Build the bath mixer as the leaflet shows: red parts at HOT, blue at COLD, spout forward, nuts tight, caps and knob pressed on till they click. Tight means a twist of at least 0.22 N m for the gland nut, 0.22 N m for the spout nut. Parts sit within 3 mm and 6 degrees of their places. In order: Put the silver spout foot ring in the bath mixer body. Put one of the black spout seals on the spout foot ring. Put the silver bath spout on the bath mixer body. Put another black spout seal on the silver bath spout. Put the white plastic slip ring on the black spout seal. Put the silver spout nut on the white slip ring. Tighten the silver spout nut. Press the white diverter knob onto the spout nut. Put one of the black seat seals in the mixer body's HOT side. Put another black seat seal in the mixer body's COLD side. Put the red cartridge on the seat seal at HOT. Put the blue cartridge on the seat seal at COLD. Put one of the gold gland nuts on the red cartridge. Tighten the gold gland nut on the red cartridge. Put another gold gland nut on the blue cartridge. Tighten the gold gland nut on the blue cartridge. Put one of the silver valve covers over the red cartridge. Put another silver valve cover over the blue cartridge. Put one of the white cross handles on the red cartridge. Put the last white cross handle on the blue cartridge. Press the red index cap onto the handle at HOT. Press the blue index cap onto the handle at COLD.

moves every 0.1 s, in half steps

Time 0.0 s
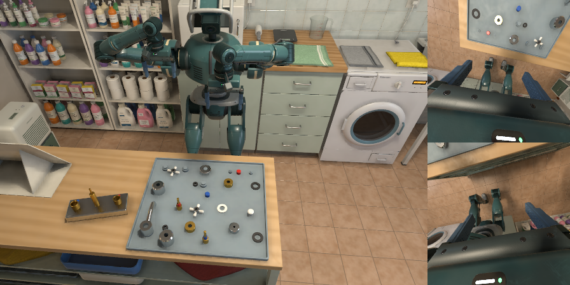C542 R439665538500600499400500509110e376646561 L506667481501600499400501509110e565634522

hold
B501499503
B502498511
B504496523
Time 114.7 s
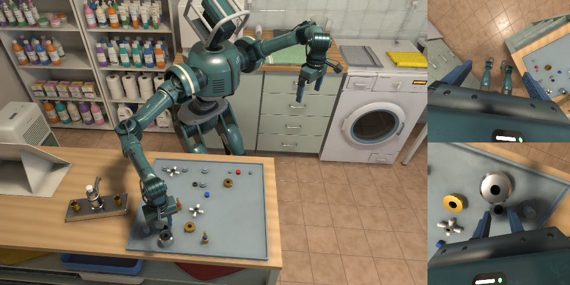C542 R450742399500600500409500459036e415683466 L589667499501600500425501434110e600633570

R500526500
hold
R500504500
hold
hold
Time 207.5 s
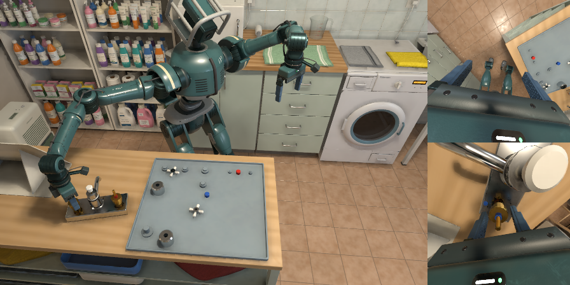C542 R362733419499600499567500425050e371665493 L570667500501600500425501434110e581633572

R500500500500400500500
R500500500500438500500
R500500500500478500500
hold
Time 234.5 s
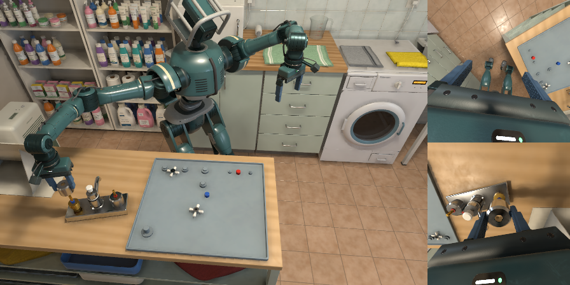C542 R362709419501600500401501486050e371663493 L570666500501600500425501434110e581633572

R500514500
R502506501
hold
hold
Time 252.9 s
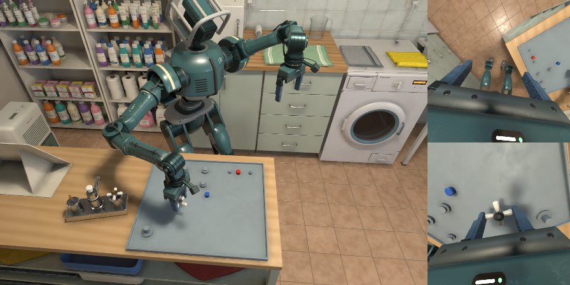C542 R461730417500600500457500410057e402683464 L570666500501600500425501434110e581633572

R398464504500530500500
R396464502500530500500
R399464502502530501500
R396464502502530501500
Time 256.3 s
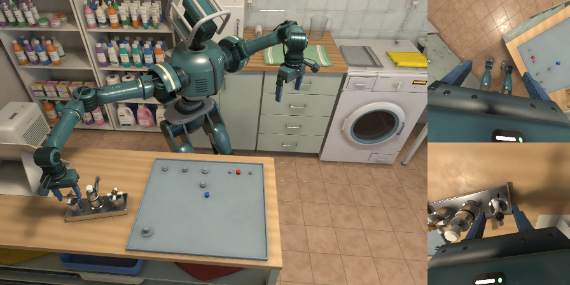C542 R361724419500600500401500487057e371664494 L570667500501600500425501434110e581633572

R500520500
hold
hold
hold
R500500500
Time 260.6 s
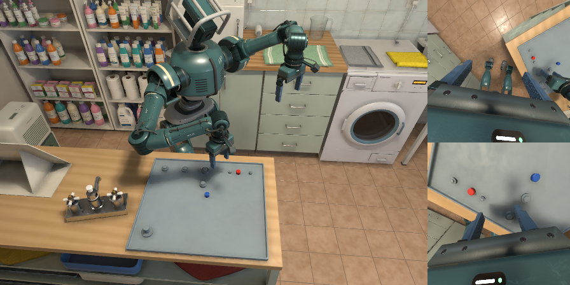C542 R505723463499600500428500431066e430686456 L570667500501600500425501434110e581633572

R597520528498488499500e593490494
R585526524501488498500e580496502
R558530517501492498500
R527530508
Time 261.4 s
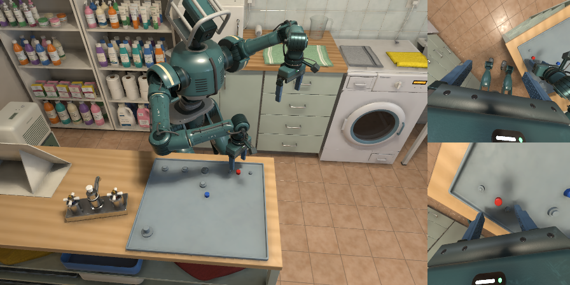C542 R522731468500600500433500426066e448687456 L570667500501600500425501434110e581633572

hold
hold
hold
R504518495498500499468
R507538491
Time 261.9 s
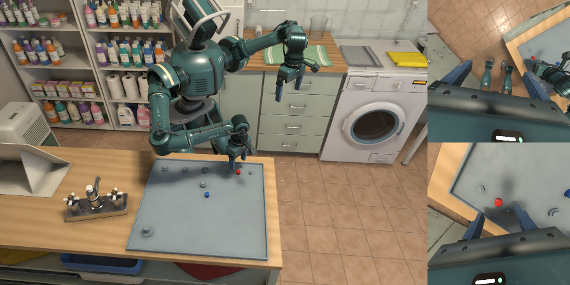C542 R522733467500600500433500426062e448688456 L570666500501600500425501434110e581633572

R506546492
R502546497
R500536500
R500524500
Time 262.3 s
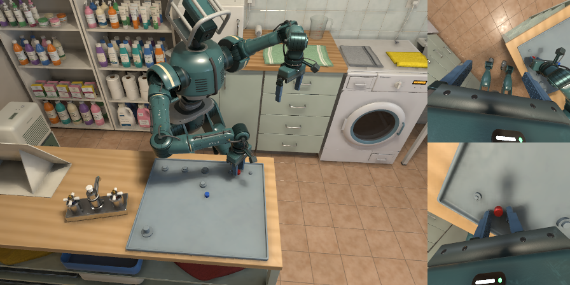C542 R522743466500600500433500426034e448692457 L570667500501600500425501434110e581633572

hold
hold
R500500500
hold
R500500500500500500473
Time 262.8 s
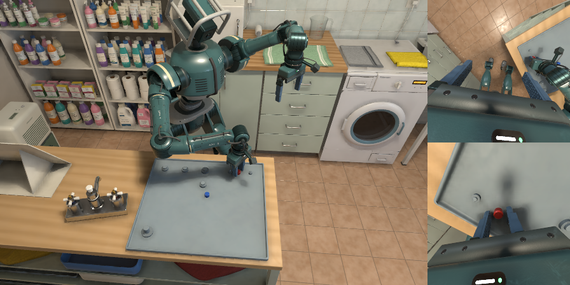C542 R523744466500600500433500426034e448693457 L570667500501600500425501434110e581633572

hold
hold
hold
hold
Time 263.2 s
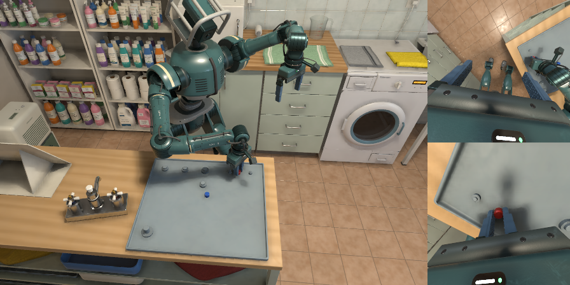C542 R523744466500600500433500426019e448693457 L570667500501600500425501434110e581633572

hold
R500496500
R496476499
R488456496
R457452484502508501500
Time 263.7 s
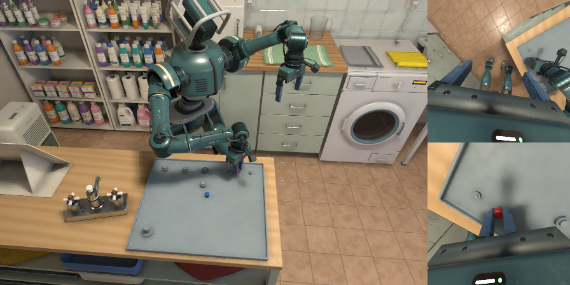C542 R521739466500600500433500426019e447691457 L570667500501600500425501434110e581633572

R423458475502514501500
R405468469500516500500
R399474467500516500500e398478504
R399478467500516503500e400474511
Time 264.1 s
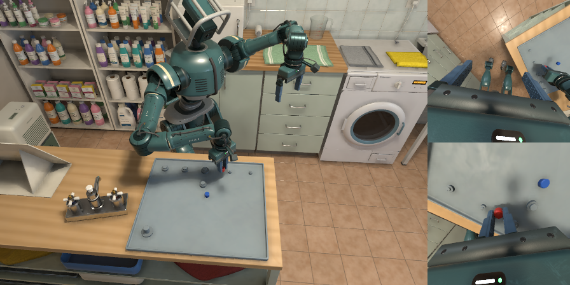C542 R502731459501600500425500434019e427686456 L570667500501600500425501434110e581633572

R399478467500516503500e401476519
R399478467500518500500e402476527
R401480468500518500500e406470533
R401480468502516501500
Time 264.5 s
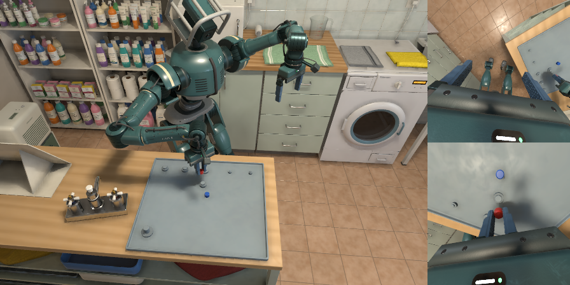C542 R480726452501600499417500445019e406680461 L570667500501600500425501434110e581633572

R399478467502516501500
R399478467500516500500
R398478465499516502500
R401478468500516503500
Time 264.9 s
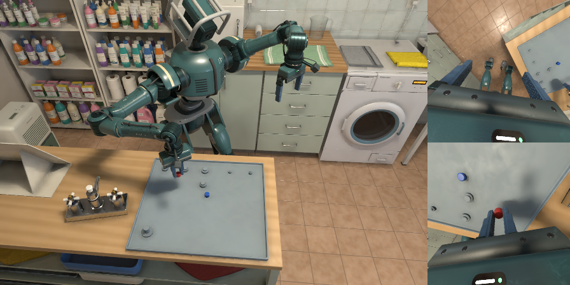C542 R458722444501600500411500455019e388674472 L570666500501600500425501434110e581633572

R402480466502518501500
R399480467500518500500
R399478467500516500500
R399478467499516502500
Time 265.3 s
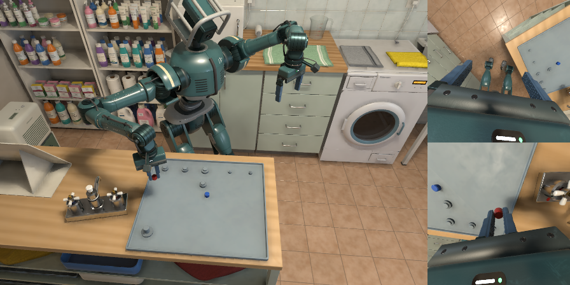C542 R436717437501600500406501467019e377669484 L570666500501600500425501434110e581633572

R399478464499516502500
R399478464500518500500
R401480468500516500500
R405488469499516502500
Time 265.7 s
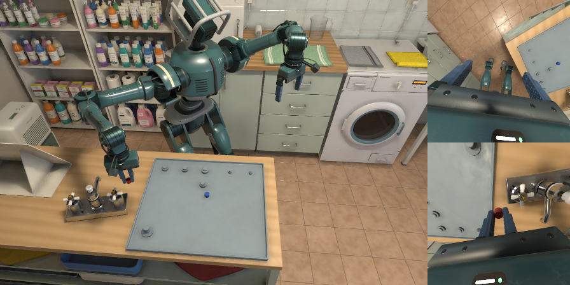C542 R414712429501600500402501479019e372666491 L570667500501600500425501434110e581633572

R418498471499514502500e492500514
R446512481499510502500e496506505
R476522491e499500502
R492518497e500498500
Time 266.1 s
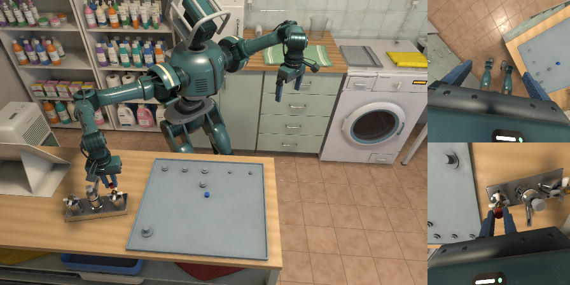C542 R402714425500600500401500486019e371666493 L570667500501600500425501434110e581633572

R498510499
R500504500
R502502501
hold
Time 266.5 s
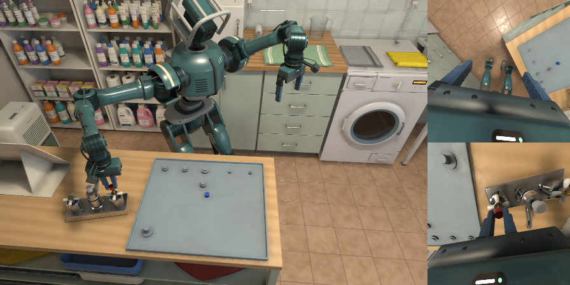C542 R401716425500600499401500486019e371666494 L570667500501600500425501434110e581633572

hold
hold
R500512500
R500522500503500500500
R500522500
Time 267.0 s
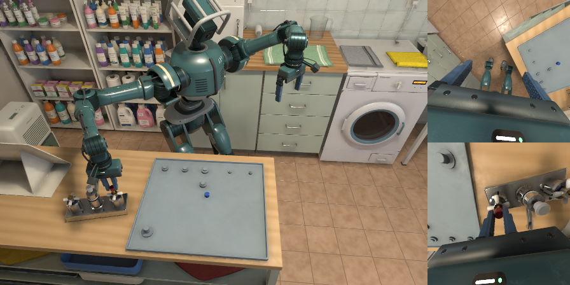C542 R401718425500600500401500486019e371666493 L570666500501600500425501434110e581633572

R501516498
R502514501
R502516501
R500516500
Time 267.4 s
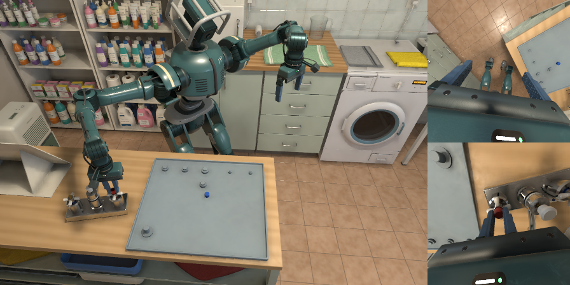C542 R401721425500600501401500486019e371666493 L570667500501600500425501434110e581633572

R500516500
hold
R500516500
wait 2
R500508500
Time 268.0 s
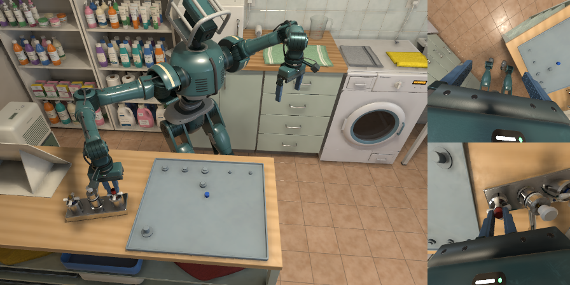C542 R401721425500600500401500486019e371665493 L570667501501600500425500434110e581633572

R500500500
R500498500
hold
hold
hold
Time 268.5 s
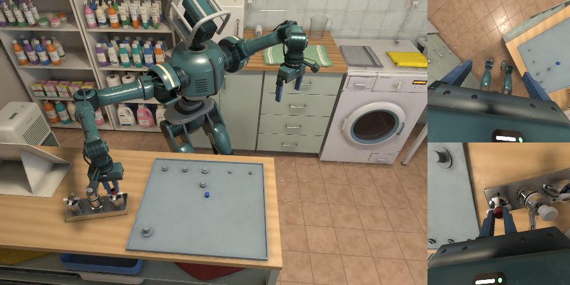C542 R401721425500600500401500486019e371666493 L570666500501600500425501434110e581633572

R500498500500500500515
hold
hold
hold
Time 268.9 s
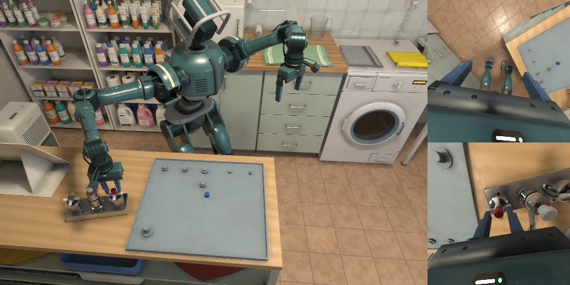C542 R401721425500600500401500486034e371665493 L570666500501600500425501434110e581633572

R503490500
R506468499
R529462502500496500500
R565476508500490500500
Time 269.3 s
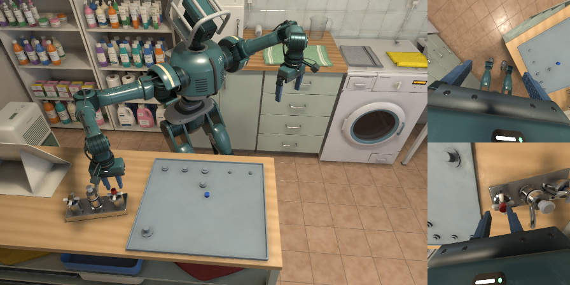C542 R406715425500600500401500484034e371666492 L570666500501600500425501434110e581633572

R593494512500484500500
R601508513500482500500
R601514513500484500500
R603514512500484500500
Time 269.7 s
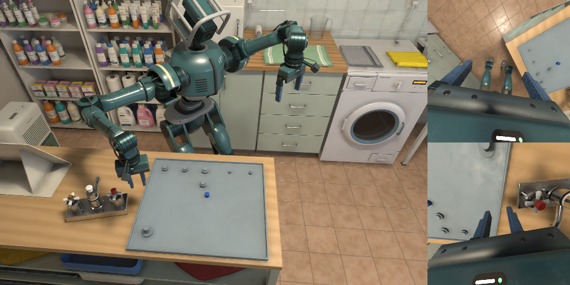C542 R428717428500600500404500472034e376668485 L570666500501600500425501434110e581633572

R603514512500484500500
R601514513500484500500
R603514515500484500500
R603514515501484498500
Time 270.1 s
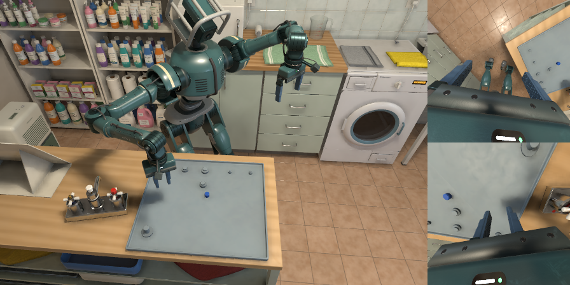C542 R448719431499600500408499462034e387674473 L570666500501600500425501434110e581633572

R603514512501484498500e562518450
R603514512500484500500e571516452
R601514511498484499500e572520457
R601514513498484499500
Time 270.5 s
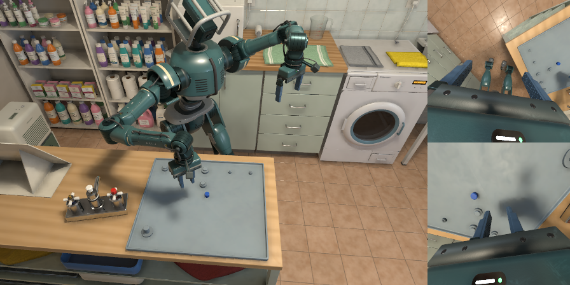C542 R473723434500600500414500449034e402678463 L570667500501600500425501434110e581633572

R595518511500484500500
R581528510501486498500
R556532506500490497500
R528528504
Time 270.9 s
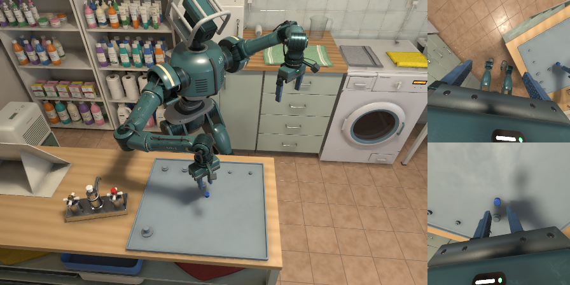C542 R488728436500600501418500442034e416683458 L570667500501600500425501434110e580633572

R507522501
R500514500500500500500
hold
hold
R500500500
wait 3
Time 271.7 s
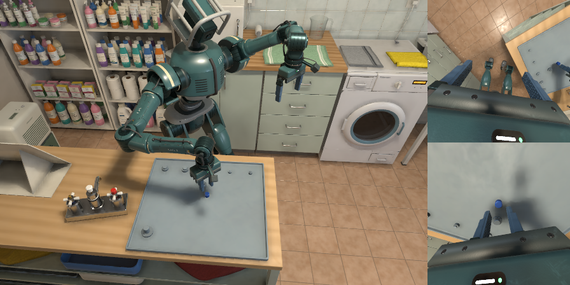C542 R489731436500600500419500442034e417684458 L570667500501600500425501434110e581633572

R500520500
R500540500
R500550500
R500546500
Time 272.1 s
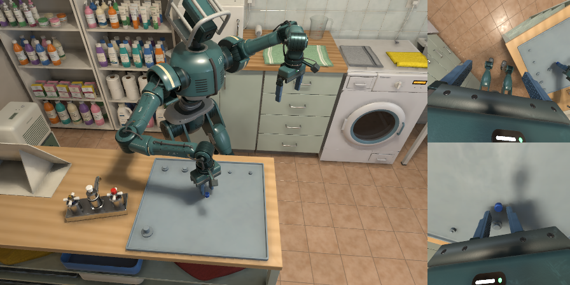C542 R489738436500600500419500442034e417686458 L570667500501600500425501434110e581633572

R500536500
R501524498
R500512500
hold
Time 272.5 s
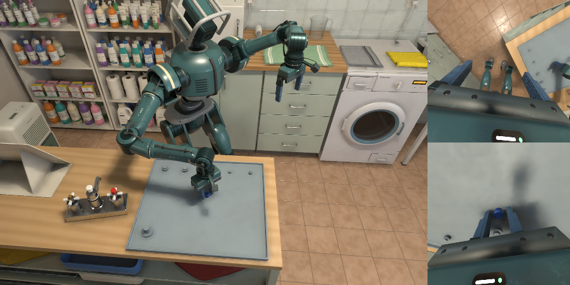C542 R489744436500600500419500442034e417688459 L570667500501600500425501434110e581633572

hold
R500500500500500500473
hold
hold
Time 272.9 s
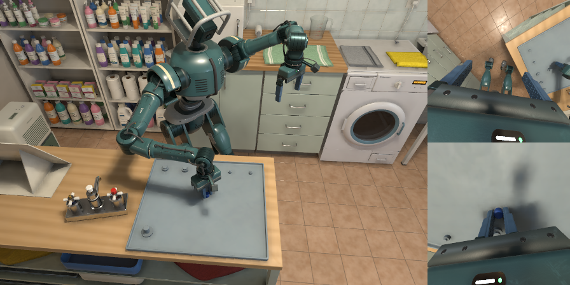C542 R489744436500600500419500442020e417688459 L570667500501600500425501434110e581633572

hold
hold
hold
R500496500
R498478499
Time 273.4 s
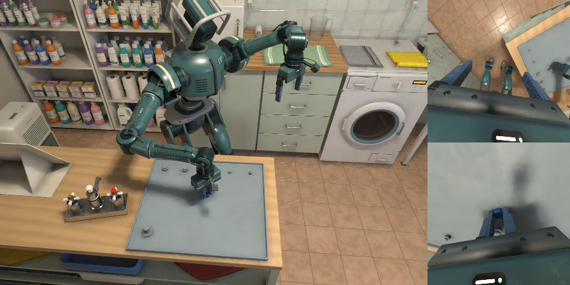C542 R489743436500600500419500442019e417688459 L570667500501600500425501434110e581633572

R490456497
R458448495500504500500
R428450492500510500500
R409458490500512500500
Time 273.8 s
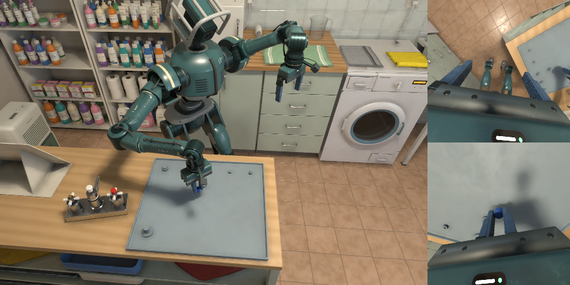C542 R480734435500600500417500445019e409684460 L570667500501600500425501434110e581633572

R402464489502510501500
R400468488502510501500
R400470488500510500500
R400470488500512500500
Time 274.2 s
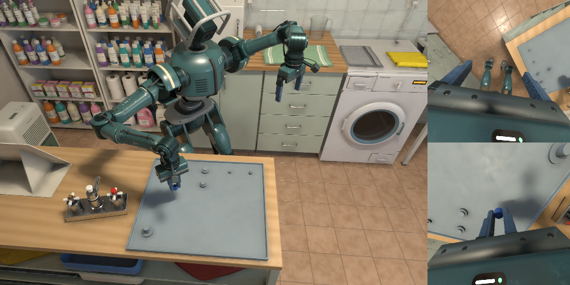C542 R458726432501600500413501451019e393677469 L570667500501600500425501434110e581633572

R400470488502512501500
R400468488500510503500
R402468489499510502500
R403470487500512500500
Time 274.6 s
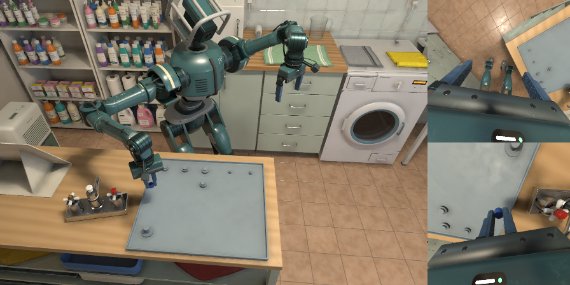C542 R437719429500600500409500459019e381671479 L570667500501600500425501434110e581633572

R401470486500512500500
R400468488500510500500
R400468488500510500500e474492536
R401468486500510500500e480494532
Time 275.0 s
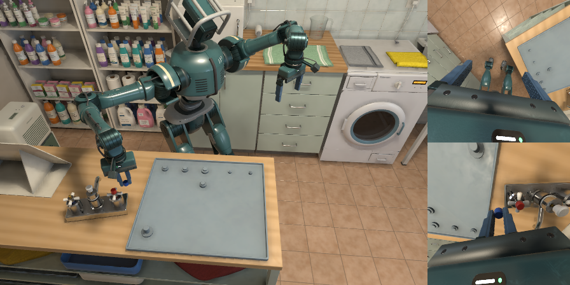C542 R412711426501600500405501468019e373667489 L570666500501600500425501434110e581633572

R401470486500510503500e485492526
R399476487500512503500
R399482487500514500500
R397492488500512500500
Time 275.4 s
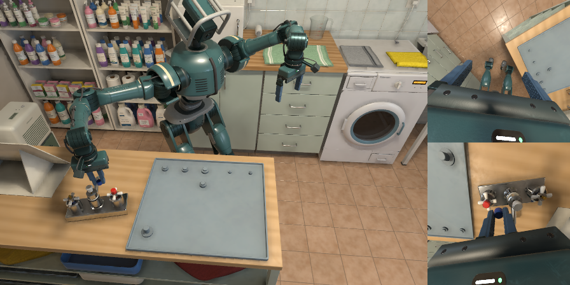C542 R390707423501600501403501477019e371665494 L570667500501600500425501434110e581633572

R397500488499510502500
R396506487499510502500
R399510487499510502500
R417522489499508502500
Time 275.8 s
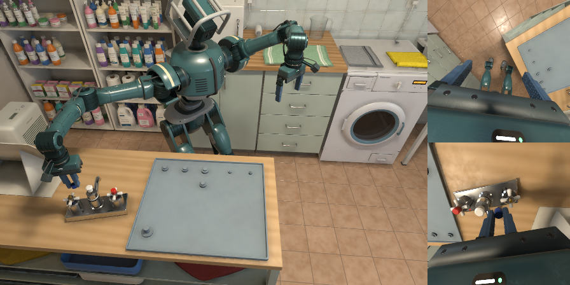C542 R370708421501600500401501483019e370664495 L570667500501600500425501434110e581633572

R442534493500508503500
R470532497
R491524498
R498516499
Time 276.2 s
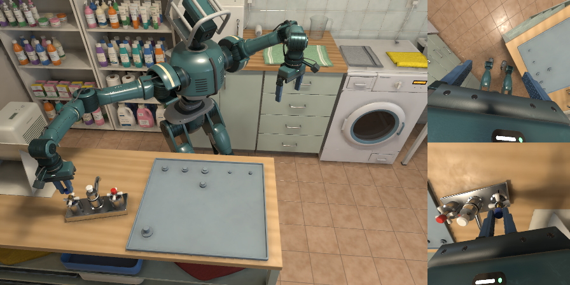C542 R362715420500600500401500486019e371665494 L570667500501600500425501434110e581633572

R501508498
R501504498
hold
hold
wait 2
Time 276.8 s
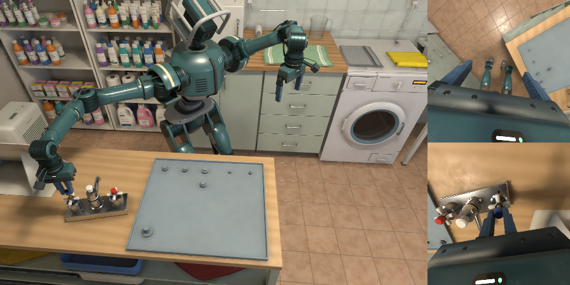C542 R362715419500600500401500486019e371665494 L570667500501600500425501434110e581633572

R500512500498500499500
R499522502
R499522502
R500516500
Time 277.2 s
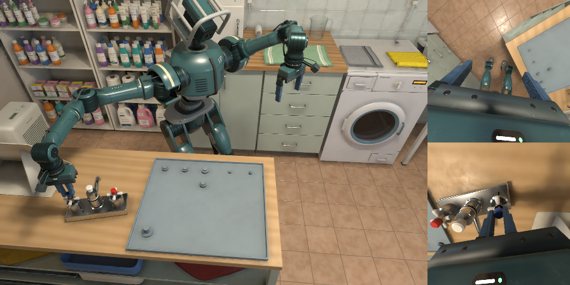C542 R362719420500600500401500486019e370665494 L570666500501600500425501434110e581633572

R500516500
R500518500
R500526500
R500518500
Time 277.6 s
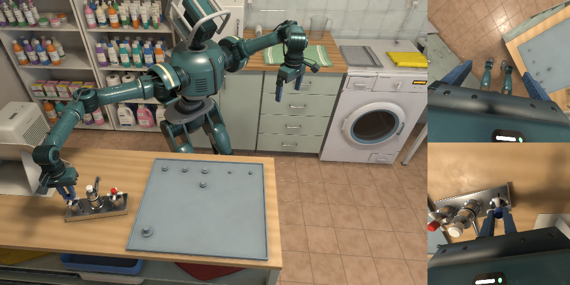C542 R361722419500600499401500486019e370665494 L570667500501600500425501434110e581633572

R499514502
hold
hold
R500506500
R500500500
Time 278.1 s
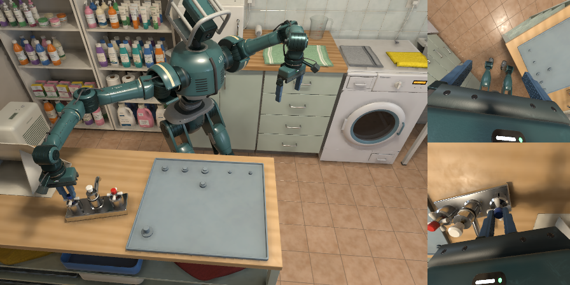C542 R361722419500600499401500486019e370665494 L570667500501600500425501434110e581633572

hold
R499498502
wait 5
R500498500502500501540
R500498500502500501540
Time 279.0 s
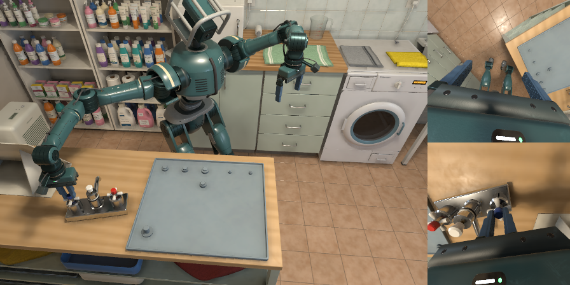C542 R361722419500600500401500486020e370665494 L570666500501600500425501434110e581633572

R500498500500500500540
R502500501500500500532
hold
hold
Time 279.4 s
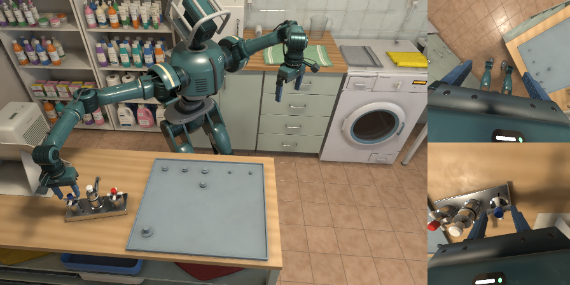C542 R362721420500600500401500486056e370665494 L570666500501600500425501434110e581633572

hold
hold
R500486500
R500462500
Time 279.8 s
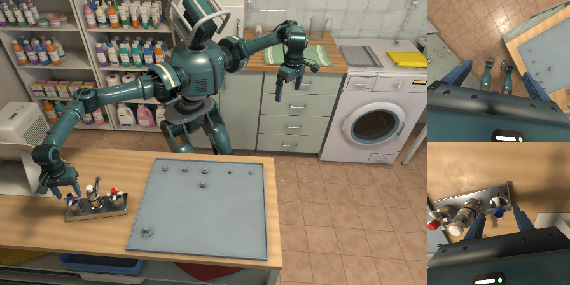C542 R362720419500600500401500486061e370665494 L570667500501600500425501434110e581633572

R508436503
R521418509e499500502
R546422519
R576442529
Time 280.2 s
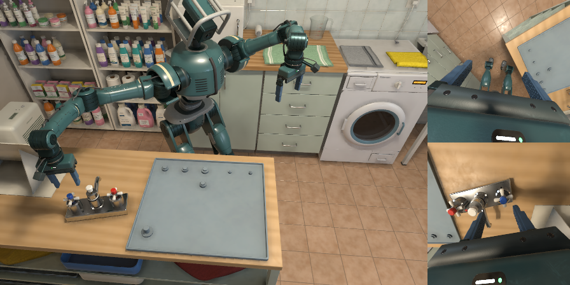C542 R367705422500600500401500487061e370665495 L570666500501600500425501434110e581633572

R593460537
R597470538e493478522
R588478534e498468516
R569486526e500476510
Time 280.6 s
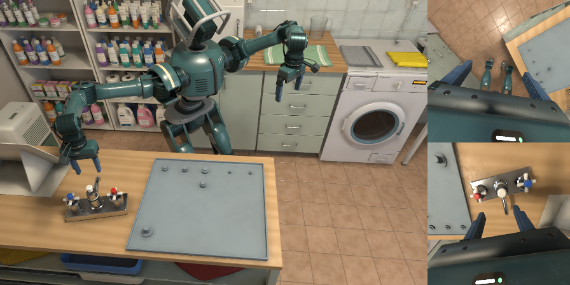C542 R386697429500600499401499487061e368660500 L570667500501600500425501434110e581633572

R543492516
R519498508
hold
hold
